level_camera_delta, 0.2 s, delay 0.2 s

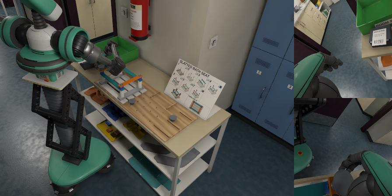R -347 1044 1600, 0 100 1, -100 0 -5, 47, tips 15 16 124, 24 78 126, 7 78 125, -10 40 66, -22 39 60. L -822 889 1700, 0 100 -1, -34 0 -94, 96, tips 15 12 123, 21 -106 124, 4 -106 125, -13 -107 122, -28 -104 102. Base. Camera 1220, 1 65 76, 100 -2 0

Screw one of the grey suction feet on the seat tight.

R499499499499426501501t500501500i500500500m500500500r500500500l501500500 L500500500
